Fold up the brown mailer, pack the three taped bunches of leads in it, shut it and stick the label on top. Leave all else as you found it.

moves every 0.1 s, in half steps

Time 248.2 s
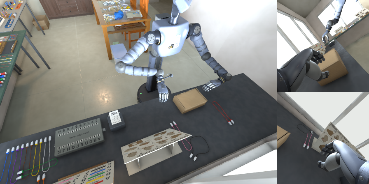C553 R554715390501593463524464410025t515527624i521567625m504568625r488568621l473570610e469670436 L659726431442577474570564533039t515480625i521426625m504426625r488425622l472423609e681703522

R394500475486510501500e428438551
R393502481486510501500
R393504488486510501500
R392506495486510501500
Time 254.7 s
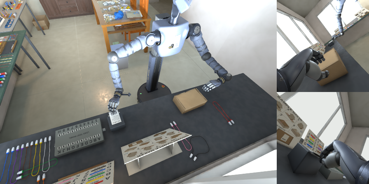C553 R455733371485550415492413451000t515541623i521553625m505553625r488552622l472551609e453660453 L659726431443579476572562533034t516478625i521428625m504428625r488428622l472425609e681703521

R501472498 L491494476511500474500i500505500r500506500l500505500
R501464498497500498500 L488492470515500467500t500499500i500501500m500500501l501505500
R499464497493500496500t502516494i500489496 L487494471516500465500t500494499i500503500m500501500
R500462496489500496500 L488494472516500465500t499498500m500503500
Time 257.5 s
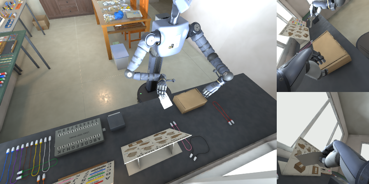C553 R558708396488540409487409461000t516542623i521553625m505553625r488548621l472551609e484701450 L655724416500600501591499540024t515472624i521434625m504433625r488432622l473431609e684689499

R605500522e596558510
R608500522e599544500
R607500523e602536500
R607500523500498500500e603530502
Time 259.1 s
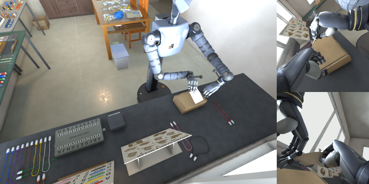C553 R624711413489539409488408462000t516542623i521553625m505553625r488548621l473551609e553711456 L655724416500600501591499540024t515472624i521434625m504433625r488432622l473431609e684689499

hold
hold
L499498502
L499498502
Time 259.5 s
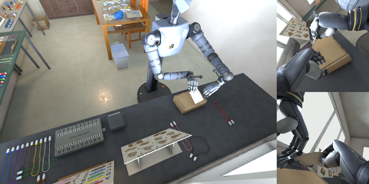C553 R624712413489539409488408462000t516542623i521553625m505553625r488548621l473551609e552711456 L655724416500600501591499540024t515472624i521434625m504433625r488432622l473431609e684689499

hold
hold
R505508512
R509516524
R512524528
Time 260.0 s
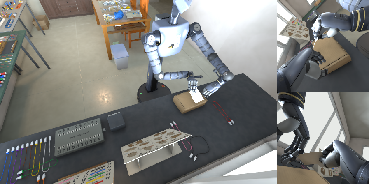C553 R625713415489539409488408462000t516542623i521553625m505553625r488548621l473551609e554711458 L655724416500600501591499540024t515472624i521434625m504433625r488432622l473431609e684689499

R508528521
R498530511508498502500
R487530502515498506500
R480530502521500508500
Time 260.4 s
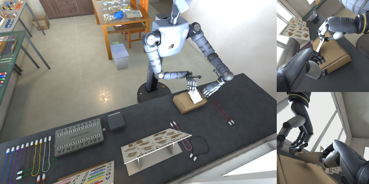C553 R625720418489544411490410457000t516542623i521553625m505553625r488548621l473551609e553713461 L655724416500600501591499540024t515472624i521434625m504433625r488432622l473431609e684689499

R480528507523500509500 L493500496
R483528509523500511500 L461500484
R485526505525500512500e487502495 L423498469
R491516504517500507500e494498490 L401498458
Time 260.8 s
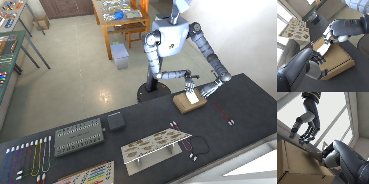C553 R622726420485557419497418442000t515542623i521553625m505554625r488548621l473551609e549715462 L647724413500600501591499540024t515472624i521434625m504433625r488432622l473431609e680690495

R494508499508500502500 L402504457
L414522461
Rt501515493i499488494m500493497r500501500 L432540469
L461542484
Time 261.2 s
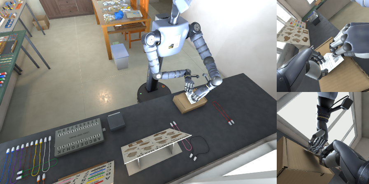C553 R621726420485560421498420440000t515542624i521552625m505554625r488548621l473551609e549714461 L629728405501600501591499540024t515472624i521434625m504433625r488432622l473431609e670692486

L487534495497500501500
L501518498
hold
L502514501i500499500
Lt499501501
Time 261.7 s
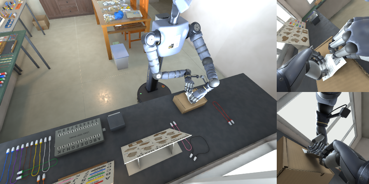C553 R621726420485560421498420440000t515541623i521551624m504554625r488549620l473551609e549714461 L627731404500600500591500541023t516472624i521434625m504434625r488432622l473431609e669693486

R499502497 Li500498501
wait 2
Rt502516494i499490496 Lt498501500
R501502498
hold
Lt498501500
Li501497500
hold
R499502497t501507497i499495498m500497499
R498504496t500499500i500501500m500501500 Lt497501501
R498506496t500498500i500502500m500502500r500502500l500502500
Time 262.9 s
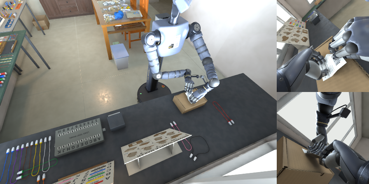C553 R621726420485560421498420440000t515540623i522552625m504554625r488549621l473551609e549714461 L627731404500600500591500541024t516473624i521434625m504434625r488432622l473431609e669693486

Rt500497500i500503500m500503500r500504500l500504500 Li500497501
Rt500496500i500504500m500504500r500505500l500505500
Rt499490500i500510500m500508500r500511500l500512500
Rt499487501m500508500r500512501l500509500
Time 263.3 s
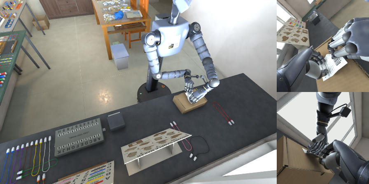C553 R621727420485560421498420440005t516538623i522558625m504559625r488555620l473557609e549715461 L627731404500600500591500541024t515473625i521433625m504434625r488432622l473431609e669693486

Rt498487502
Rt498488502i499503501r499504501l500505500 Lt498501499
Rt499495501
R501500498t500502500r500501500 Li501499500
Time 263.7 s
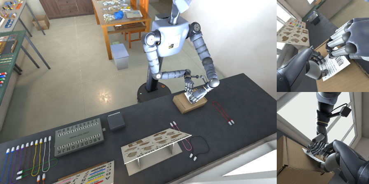C553 R621727420485560421498420440026t514524625i521565625m504565625r487564622l473566609e549715461 L626731404500600500591500540025t514474624i521433625m504434625r488432622l473431609e669693486

R500500500t501505500 Lm500498501
hold
R499500502
R496500507 Lt501497500i500501500m500499501
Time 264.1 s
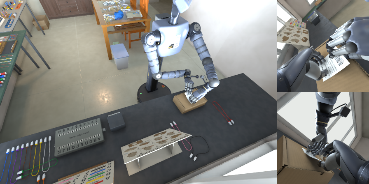C553 R621727421485560421498420440021t515529625i521565626m504565625r488565621l473567609e549715462 L626731404500600499591500541025t514474624i521433625m504435625r488432622l473431609e669693486

R492502518 Lt502493499i499504499m500501500
R487500530502500501500
R485498538505500503500
R478494533508496502500
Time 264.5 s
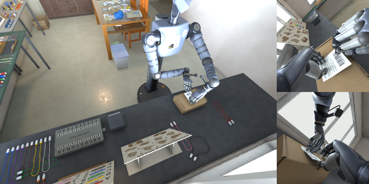C553 R618726426484561422498421438021t515529625i521565626m504565625r488565621l473567609e547716464 L626731404500600499592501540017t515468623i521435625m504436624r488432622l473431609e668693486

R469490521511488502500e450516510 Lt500501500i500501500m500499501
R459490495512478500500e418520510 Lt500502501
R454492468509470496500e395514497 Lt500503501i500500501m500498501
R451494453506466494500e385498470 Lt500503501
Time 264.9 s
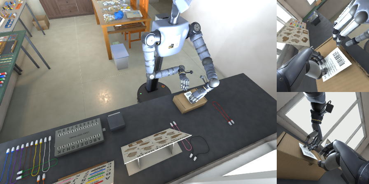C553 R610725427496567426508426433021t515529625i521565626m504565625r488565621l473567609e531720465 L626731404499600499591501540018t515468623i521435625m504436624r488432622l473431609e668693486

R453494449506464494500
R454494448506462494500 Li500499500
R454494448507462492500 Lt500502500
R465506445507468492500
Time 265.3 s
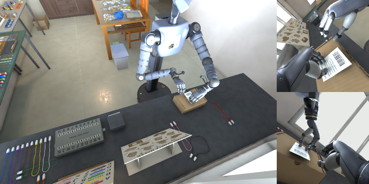C553 R601723416519570431523429434021t515529625i521565626m504565625r488565621l473567609e506713454 L626731404499600499591501540019t515469624i521435625m504435625r488432622l473431609e668693486

R483524439505478496500
R496536451502486497500 Lt500502501
R500536477e487490490
R500528496
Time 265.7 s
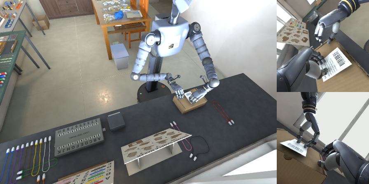C553 R599729407529571435528429435019t515531624i521565626m504565625r488565621l473567609e497708449 L626731404500600499591501540020t516469624i521435625m504435624r488432622l473431609e668693486

hold
Lt500503500
R502508497t499493501
Rt499492502
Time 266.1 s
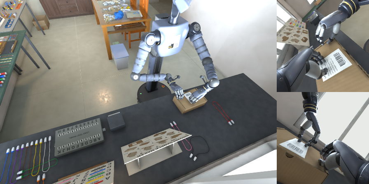C553 R599730407529570435528429435015t516535623i521565626m504565625r488565621l473567609e497708449 L626731404500600499591500540020t515469623i521434625m504434625r488432622l473431609e668693486

Rt499490502 L501510510t500503501
Rt499489502 L495508525t500502501
Rt499489502 L490506533t500501500
Rt499488502 L489506535
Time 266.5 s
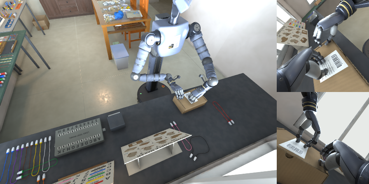C553 R599730407529570435528429435016t515534623i521565626m504565625r488565621l473567609e497708449 L625731408500600499591500540022t514471624i521434625m504434625r488432622l473431609e670695489

Rt499487502 L489506531t501500500
L489506531
Rt499486503 L487506530
Rt500486503 L489504531
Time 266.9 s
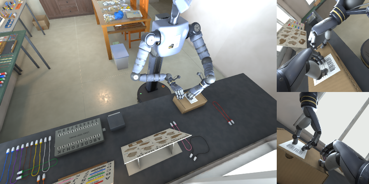C553 R599730407529570435528429436017t515533623i521565626m504565625r488565621l473567609e497708449 L622731414500600499591500540021t515471624i521434625m504434625r488432622l473431609e671698494

Rt500485503 L490504529
Rt500484503 L490504529
Rt500484502 L492504521
Rt500483502 L497504510t500501500
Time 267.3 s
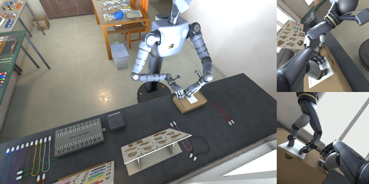C553 R599729407529570435528429436018t515532624i521565626m504565625r488565621l473567609e497708449 L620732420500600500591500540022t515471624i521434625m504434625r488432622l473431609e673699498

hold
Rt499482502
hold
Rt499482502
Rt499481502 L500506500t500499500
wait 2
R500498500t499481502 L501496498
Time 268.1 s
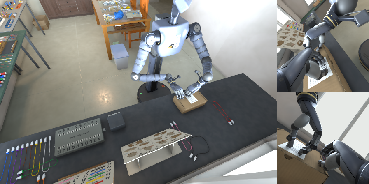C553 R599729407529570435528429436019t515530624i521565626m504565625r488565621l473567609e497708449 L620732420500600500591500540022t515471624i521434625m504434625r488432622l473431609e673699498

R497476501t499478502i500502500m500502501r500502500l500502500 L501476498
R486454501t500471500i500510500m500510501r500510500l500510500 L506454506t500503501i500497501m500496501r500497500l499497501
R466440503t501468496i500518499m500517500r500514500l499518500e469476486 L513438517t500515501i500486501m500486501r500487501l499488501
R448440506t501484498i500524500m500522500r500520501l499523498 L526436534t500526501i500476501m500476501r500477500l500480499
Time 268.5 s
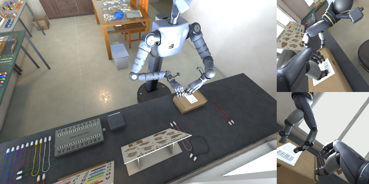C553 R595719407529571435528429435067t515496624i521578625m504578625r488577622l472581610e494705447 L622722423500600500592500540039t515479625i521425626m504425626r488424623l472423610e675697498

R434450505t500497499i500520500m500517500r500516501l500518497 L542442550t500526500i500476499m500481500r500481500l500480497
R432462504t500505501m500513500r500515500 L546454557m500485499r500487499l501488497
R439474506t500505501 L540468554i500494499m500493499r500493499
R443482506 L536480549
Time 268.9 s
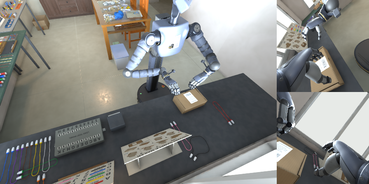C553 R581712408529571435528429435080t515499624i521594626m504594626r488594622l472595607e480697448 L631713434500600500591500540079t515501625i521406625m504406626r488406622l473407607e684694506

R444484504e447454504 L537484547
R444486504 L536486549
R445486507 L536486549
R459490506 L525490536
